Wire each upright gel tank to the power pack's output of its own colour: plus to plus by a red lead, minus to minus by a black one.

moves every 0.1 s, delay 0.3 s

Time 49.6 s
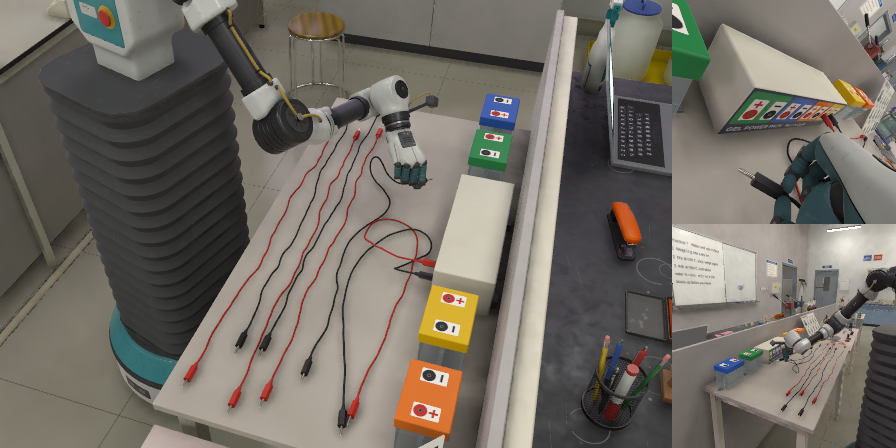C542 R543740546500599483532484407000t518536606i519554607m506545563r490543556l478542551e471684530

R489500453496520499500
R488501455497520499500
R488500457497520498500
R487500459497520498500
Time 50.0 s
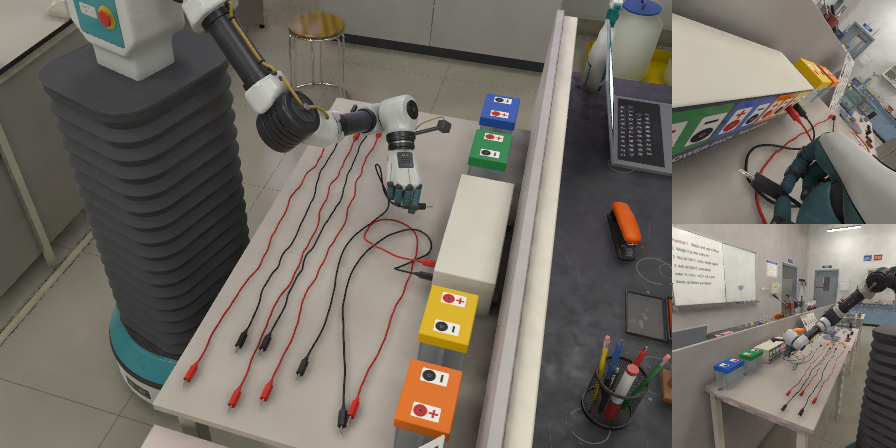C542 R539741526498598478506479402000t518536606i519554607m506545563r490543556l478542551e474674519

R490499464498518498500
R494499468498516498500
R500499474499513498500
R505499481499509499500
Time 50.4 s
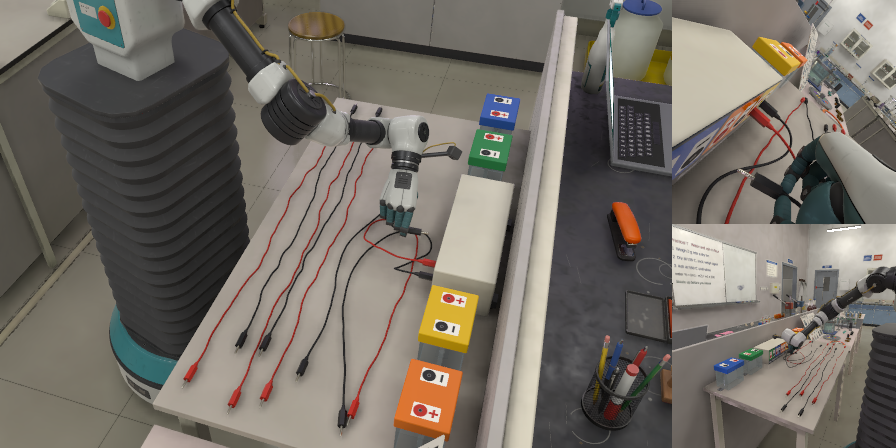C542 R534742508494597476479475406000t518536606i519554607m506545563r490543556l478542551e478665513

R508498489499505499500
R507498495
R505497498
hold
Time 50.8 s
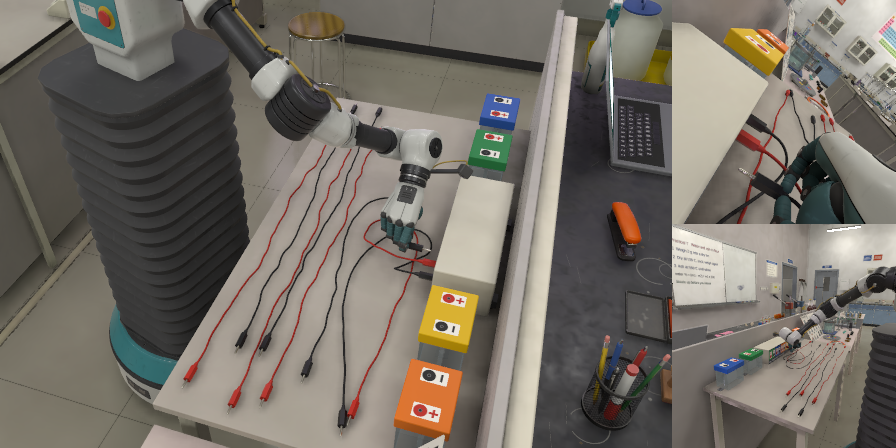C542 R535742498492597476463475411000t518536606i519553607m506545563r490543556l478542551e480662513

hold
hold
R499498501
hold
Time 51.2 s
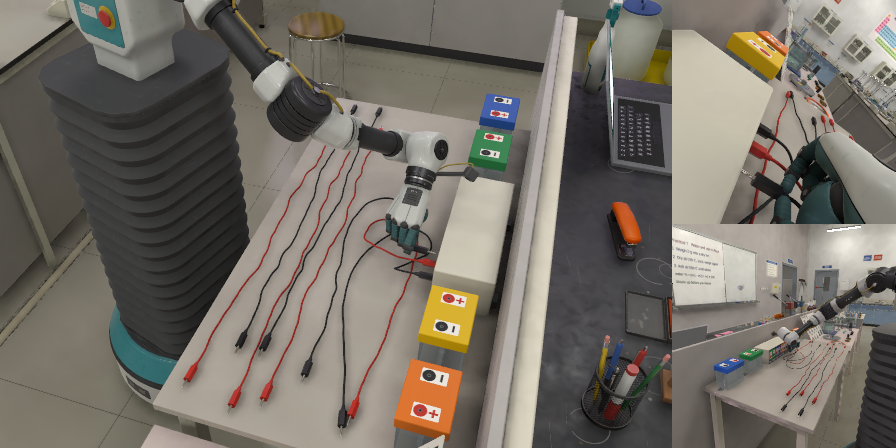C542 R537742497492597475462474411000t518536606i519553607m506545563r490543556l478542551e480664515

R500498502
R501497502
R502497503
R503496503
R503497502
R504497500
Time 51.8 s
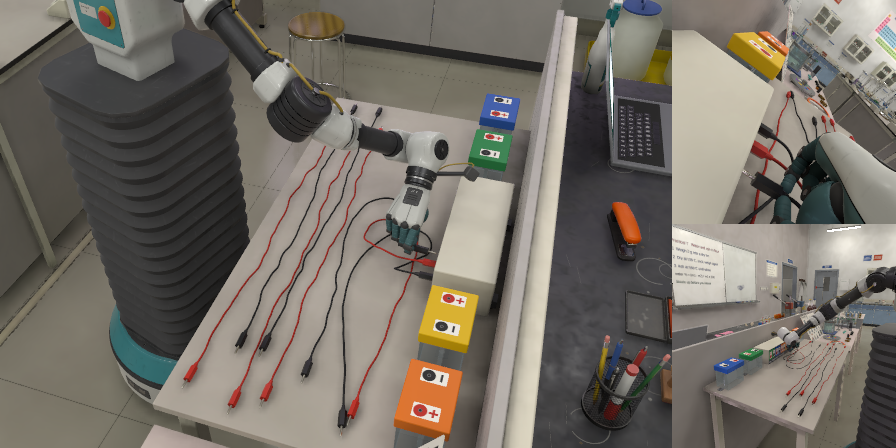C542 R538742497492597475462474411000t518536606i519553607m506545563r490543556l478542551e480665516

R503498500
R504497500
R504497499
R503497499
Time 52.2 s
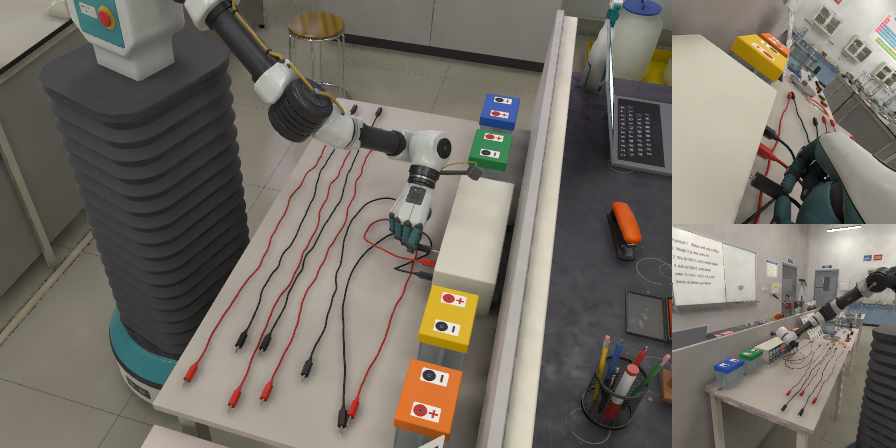C542 R539742498492597475462474411000t518536606i519553607m506545563r490543556l478542551e481666517

R502498500
hold
hold
hold
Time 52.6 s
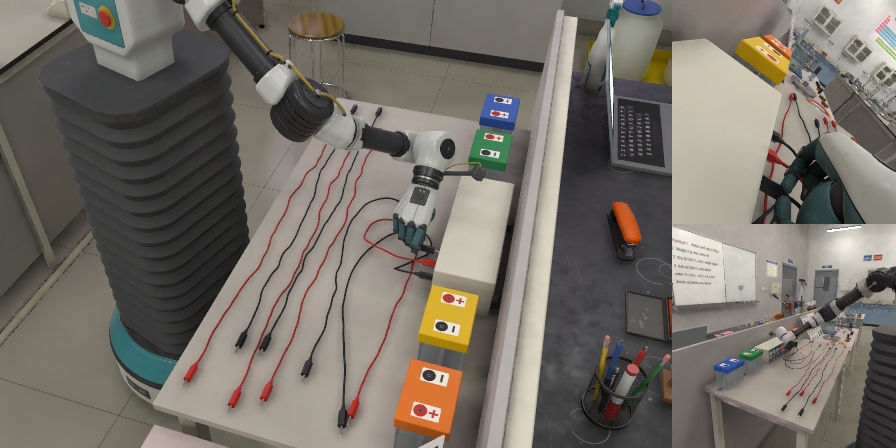C542 R541742497492597476462474411000t518536606i519554607m506545563r490543556l478542551e481668519

R502497500t501509496i501492496m500500501
R504497499t501512494i502489494
R507496499
R510496498t503512494i503488493m500500499
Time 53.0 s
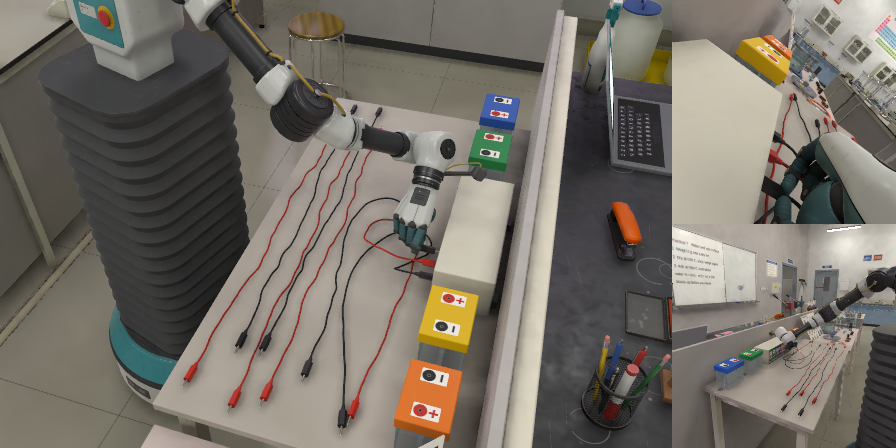C542 R541742497492597475462474411000t517536606i519554607m506545563r490543556l478542551e481668520

R511496498
R511496498t503512494
R512495498i503487492
R512495498
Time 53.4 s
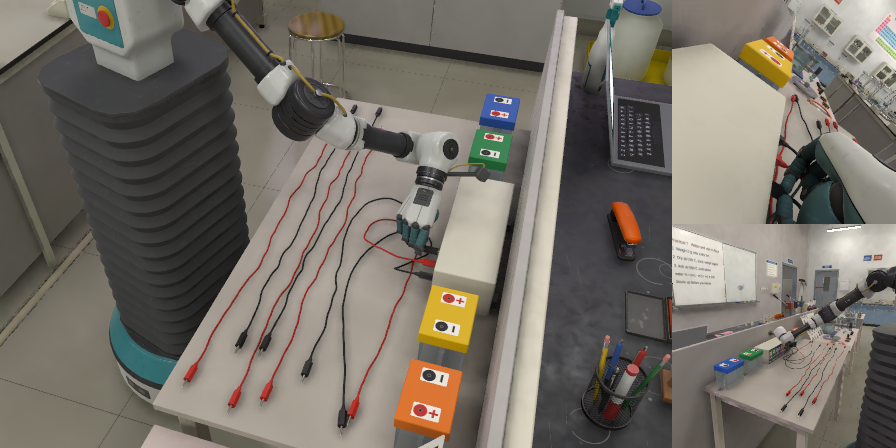C542 R543742496492597476462474411000t516538606i519554608m506545563r490543556l478542551e482669523

R512495498
hold
R508496499
hold
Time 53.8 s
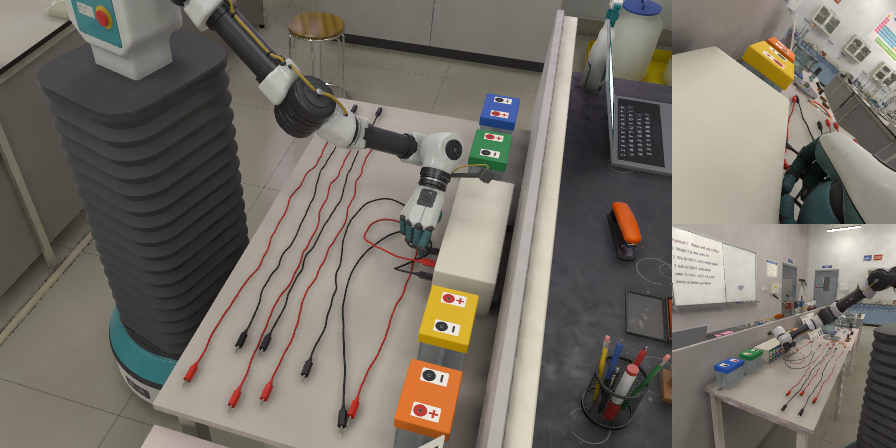C542 R545742496492597476462474411000t515539606i519554609m506545563r490543556l478542551e484671527

hold
R505496500
R502497501
R499497502
R497497503
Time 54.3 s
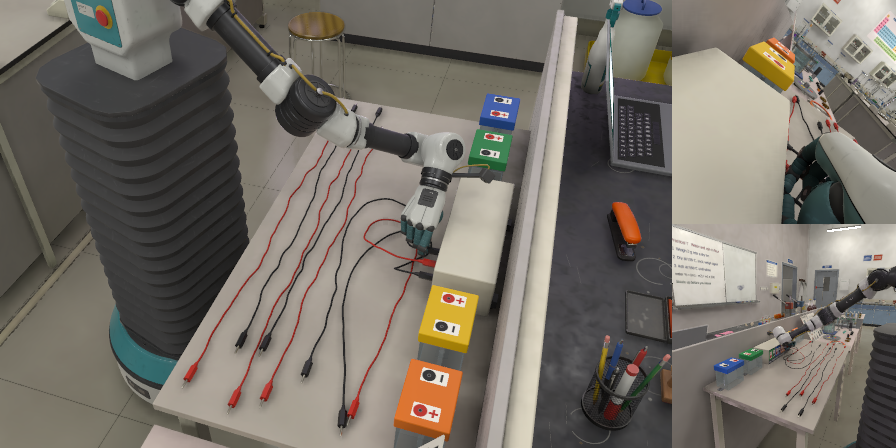C542 R545742496491597476461474411000t515539605i519555609m506545563r490543556l478542551e484672528

R497497503
hold
hold
R499497502
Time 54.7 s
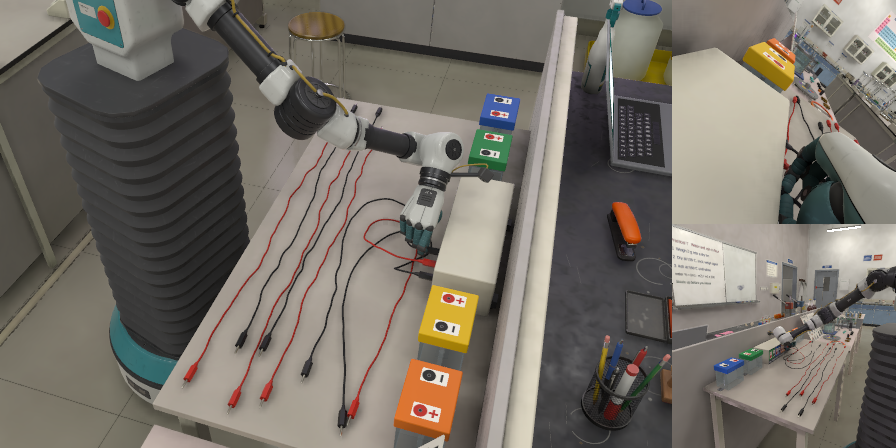C542 R545742496492597475462474411000t516539606i519554609m506545562r490543556l478542551e483670524

R500496501t502507496i502492494m500500502r500499502l500499501
R500495501t501498500i500503498m500499504r500499504l500499503
R500492503t501491502i499510499m500499509r500497507l501498507
R499487505500499500500t500490502i498511499m500501508r500498507
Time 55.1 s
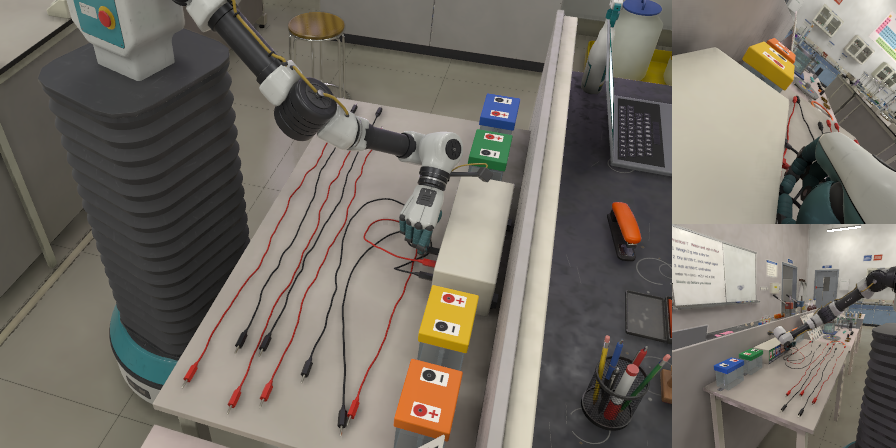C542 R544742496492597475462474411000t517538606i519554609m506544562r490543556l478542551e483669523

R497483508500498500500t500491502m500500506
R496482514500496501500t500497499i499503500l500500502
R496483521501493501500t500500499m500500502r500500502
R498488528502488502500t500501499m500500501l500500501
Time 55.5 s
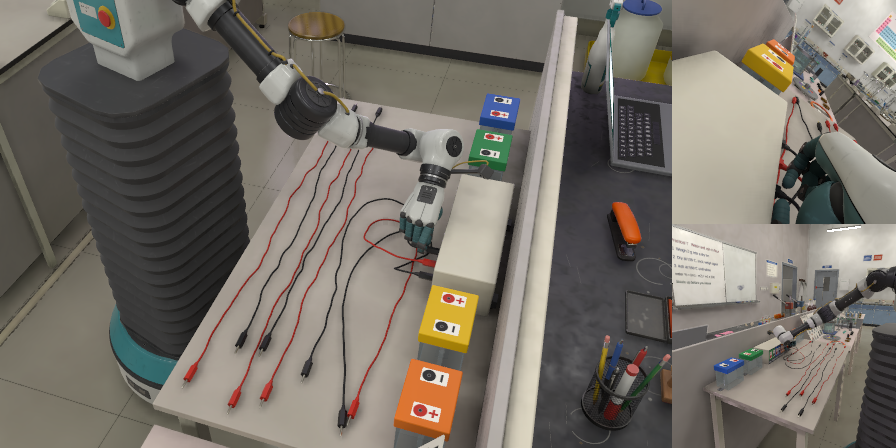C542 R545740497492597476463474411007t518531607i518562607m506544571r490540563l479539557e483668522

R500494533502484502500
R501499537502482502500
R501501539502481502500
R501501541503481502500
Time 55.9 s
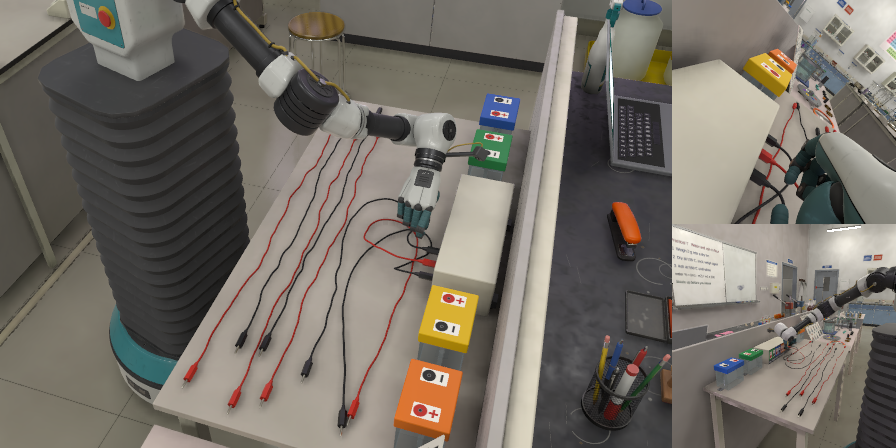C542 R544734504493597476472475407011t517528607i517566607m506544574r490540566l479539559e483660515

R500502543504481502500
R499502544504480501500
R497502544504480501500
R496501546504480501500
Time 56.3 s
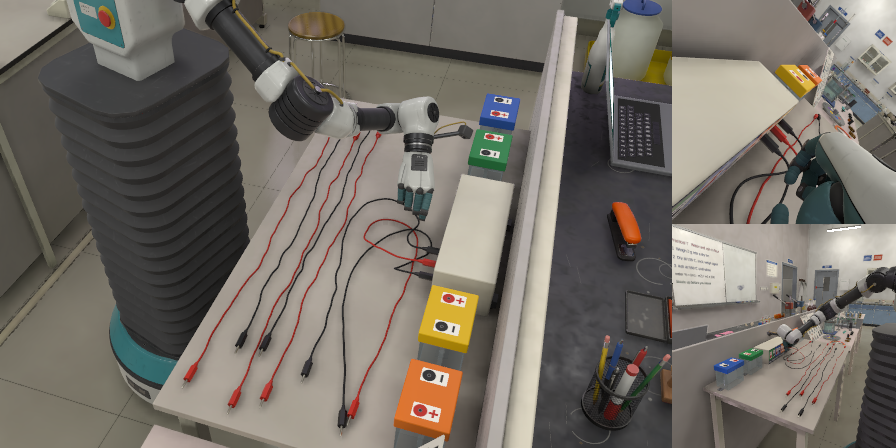C542 R545735519496597477497477403011t517529607i517566607m506544574r490540566l479539559e481665517

R495501547504481501500
R494501548505481501500
R493501548505481501500
R492501549505480501500
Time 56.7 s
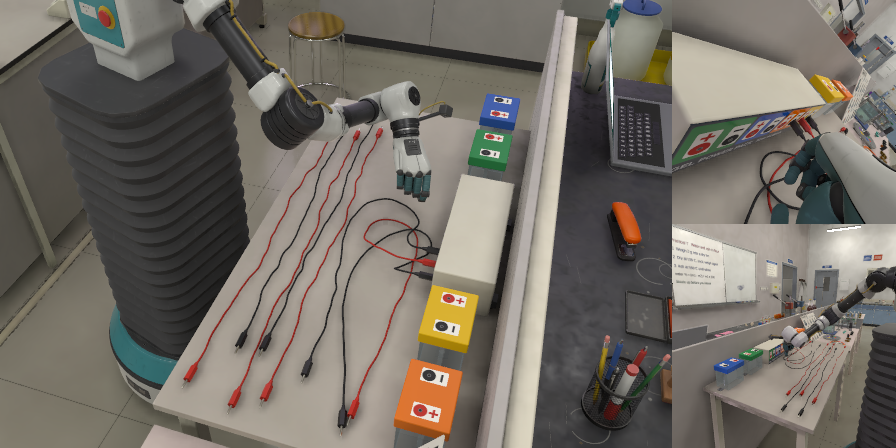C542 R544736536500598482524483404011t517529607i517566607m506544574r490540566l479539559e476674520

R490501550504480501500
R489502550504480501500
R488502551504481501500
R487502552504480501500
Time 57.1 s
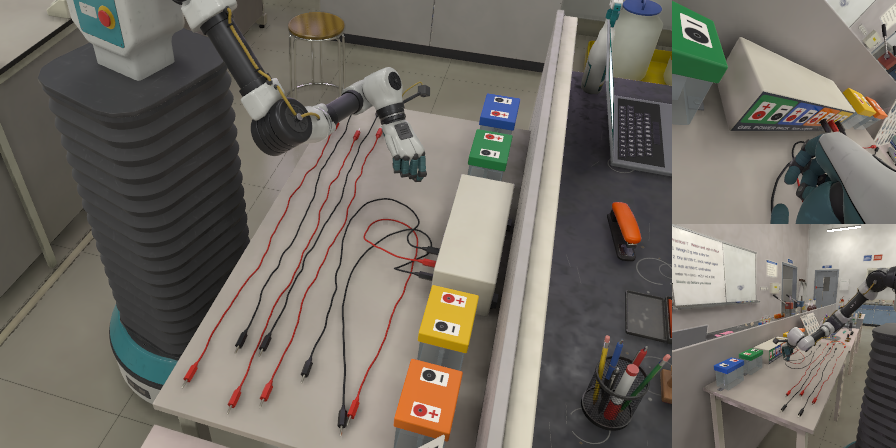C542 R541737556502599489548489413011t517529607i517566607m506544574r490540566l479539559e469683527

R486501553504480501500
R485502553503480501500
R485502552503481501500
R484502552502481502500
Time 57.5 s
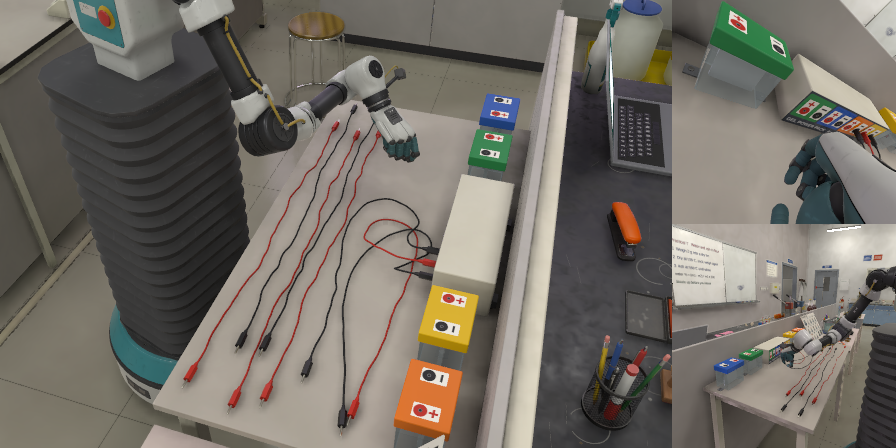C542 R537738575503600494570494429011t517529607i517566607m506544574r490540566l479539559e461693538

R484503552502480502500
R485506546501482501500
R487510539501485501500
R492513527501490500500
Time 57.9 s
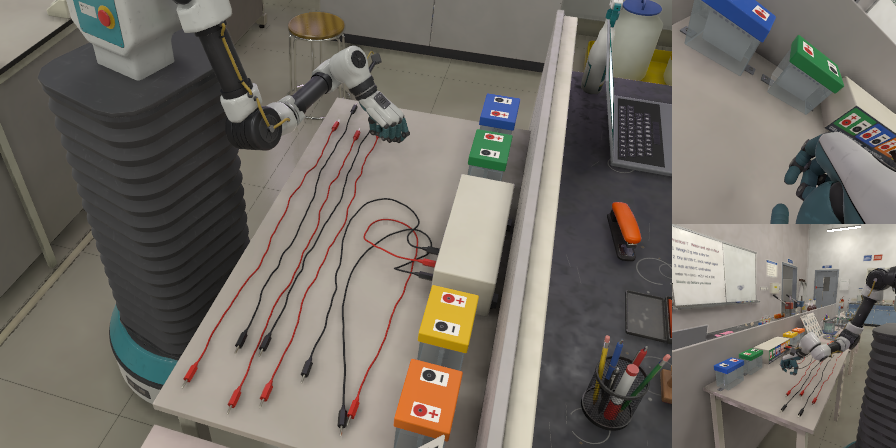C542 R531739596501600499586498450011t517529607i517566607m506544574r490540566l479539559e452700552

R495516517501493500500
R499514507
R500510503
hold
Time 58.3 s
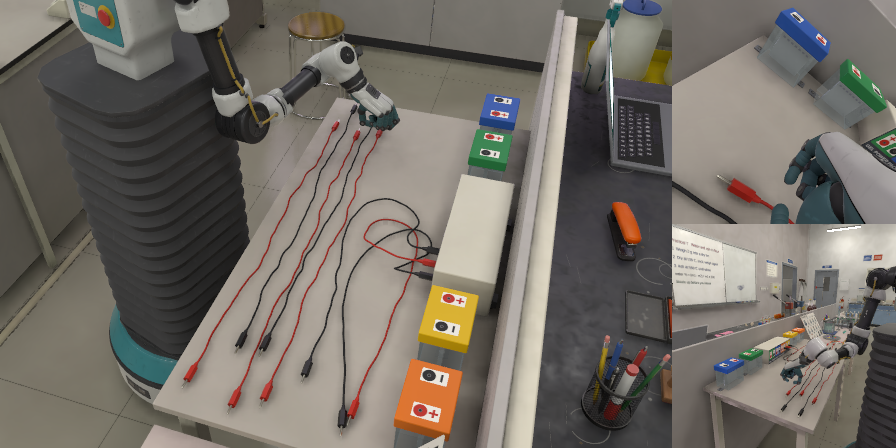C542 R526743612500600500595500469011t517529607i517566607m506544574r490540566l479539559e445702563

R499501500
hold
hold
hold
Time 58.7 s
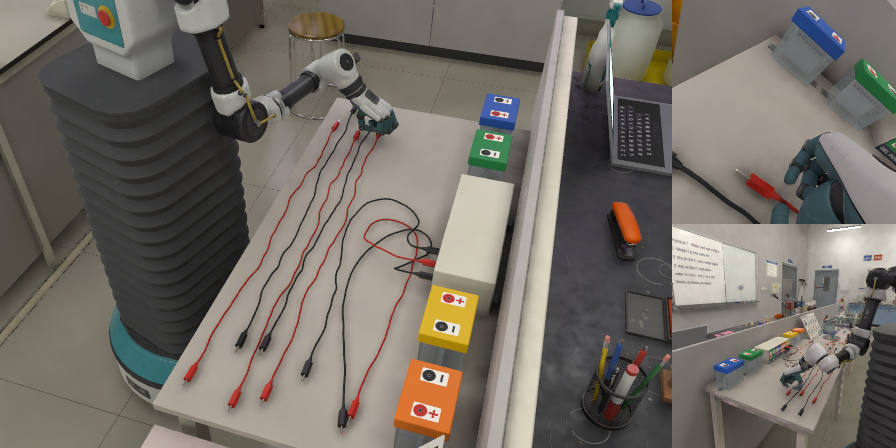C542 R526748614500600500596500472011t517529607i517566607m506544574r490540566l479539559e444703564

R501502500t500501500
R503505500t500503498i500497499r500500499
R503508500t500502500i500498501r500501500
R502510500t500504499i500496499m500500499r500501499l500500499
R500509500499501501500t500499500i500500501m500500501r500500501l501500500
R499506501t500499500m500500501
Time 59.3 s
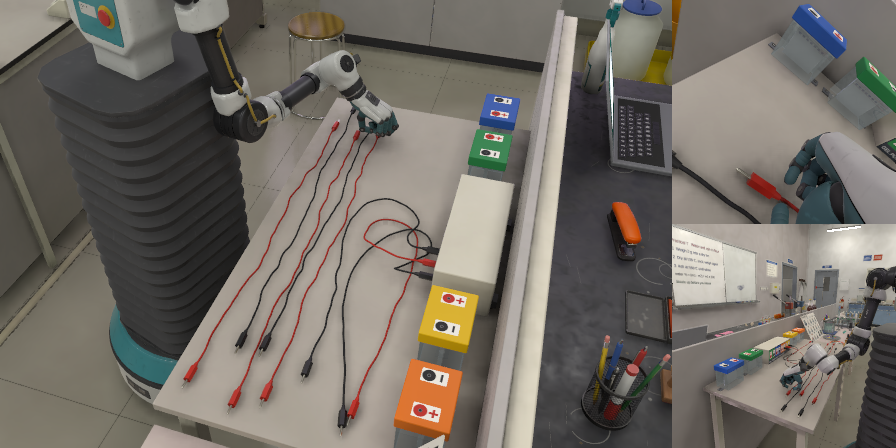C542 R526749614500600500596500472009t517530606i518565607m506544574r490540566l479539559e444702564

R499503501500500500500l500500501
hold
R499500500
Rr500500499
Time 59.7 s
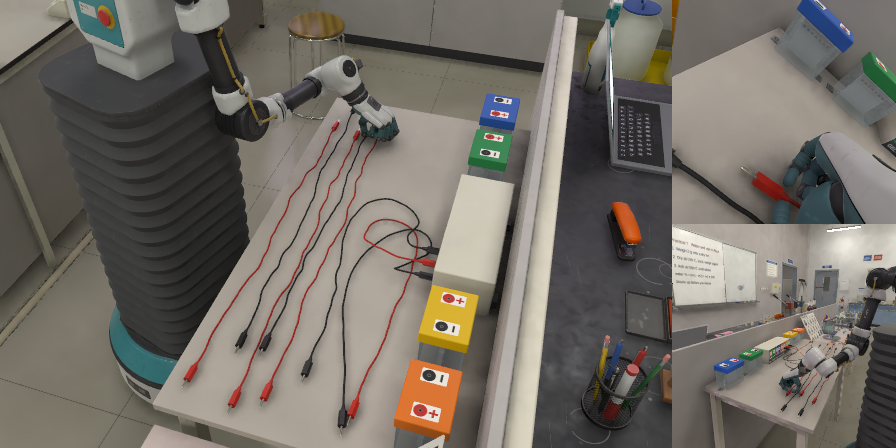C542 R527753614499600499596501471008t517531606i518564608m506543574r490540566l479539559e445702565

hold
Rt500504500i500495500
hold
R499501500t500504500
Ri500496500
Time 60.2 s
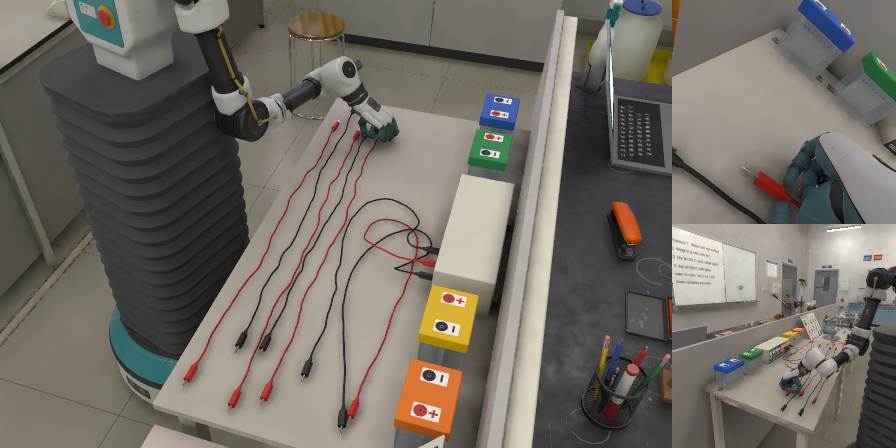C542 R527753614500600500596500471008t517531606i518563608m506543575r490540566l479539560e445702565

Rt500502500i500496500
Rt500497500i500496500
Ri500496500
Rt500500499i500499500m500500499l500500499
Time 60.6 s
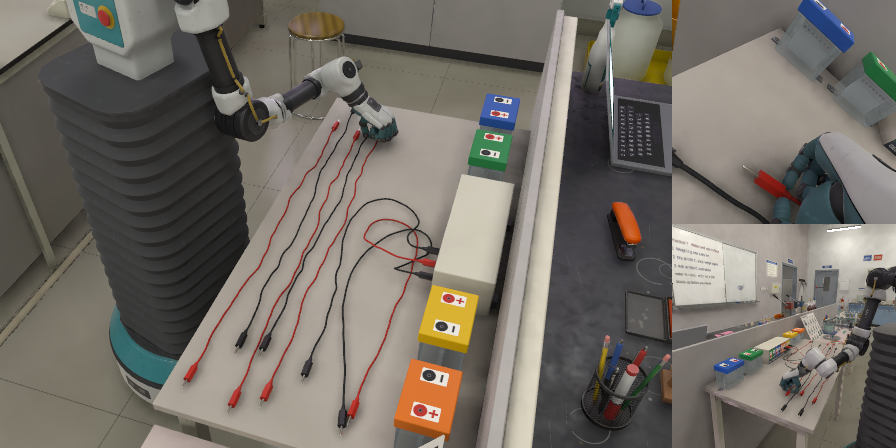C542 R527753614500600500596500471001t517535606i518558607m506543575r490540566l479539560e445702565

Rt500505499i500498499m500500497r500501498l500500498
Rt501507498i501497498r500500497l501500497
Rm500500497r500500497
Rm500500497r500500497l501501497
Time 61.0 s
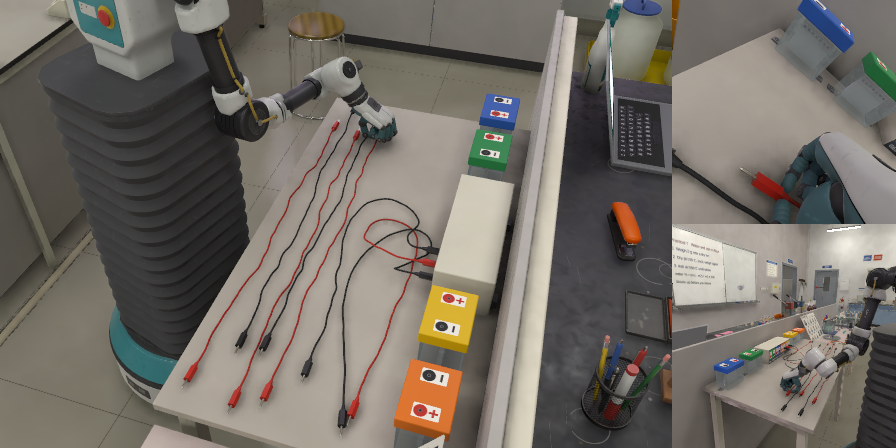C542 R527753614500600500596500471001t517533606i519555607m507543574r490540566l478539559e445702565

Ri500497499m500500497r500500497
Rt500504498i500496499m500500497r500500497l500500498
Rm500500497r500500497l500500498
Rm500500497l500500498
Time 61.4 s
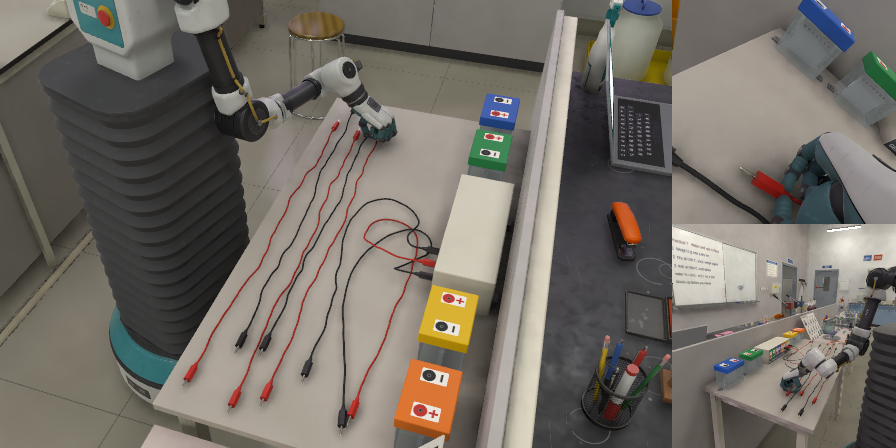C542 R527753614500600500596500471000t518537605i519555606m507544570r490540562l479540556e445702565

Rm500500497r500501497l500501498
hold
Rm500501498l500501498
Rm500501498r499501499
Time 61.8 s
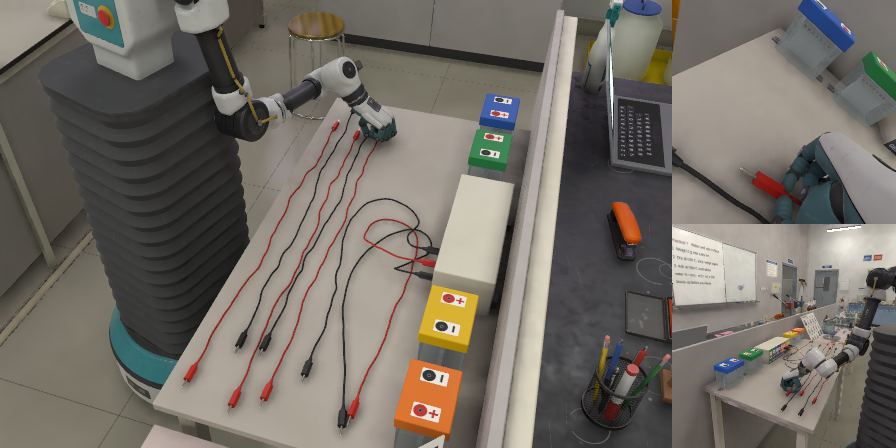C542 R527753614500600500596500471000t517537605i519554606m507544566r491540559l479540553e445702565

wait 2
R499498500r500502499l500501500
R499495500
R499488497
R499481493500501500500
R500477485500504499500
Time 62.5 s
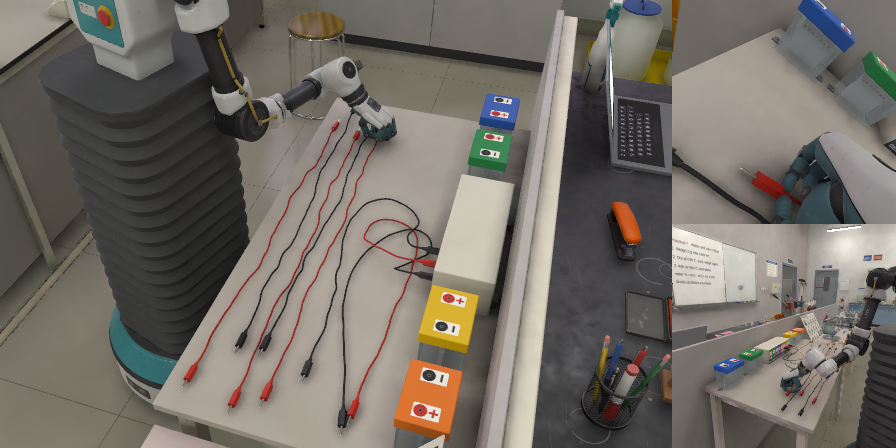C542 R527753614500600500596500471000t517537605i519554607m507545563r490542556l478542551e445702565

R502477476500507499500
R506480464500511499500
R509484456500514498500
R511490451500517498500
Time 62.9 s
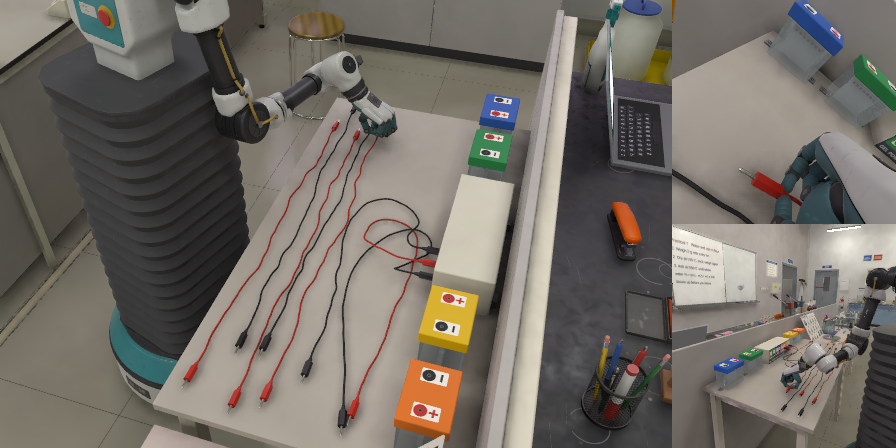C542 R527748611500600500595500469000t517537605i519554607m507545563r490543556l478542551e445702562

R512493449500520498500
R511495449500521498500
R510495451499520498500
R509496452498520498500
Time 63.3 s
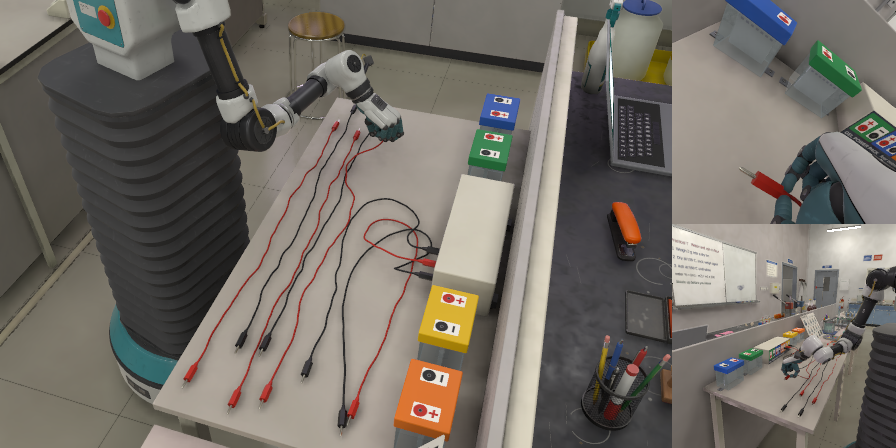C542 R531742595502600500588498453000t517537605i519554607m507545563r490543556l478542551e451699548

R508497454498520499500
R507498455497520499500
R506499456497520499500
R505500457496521499500
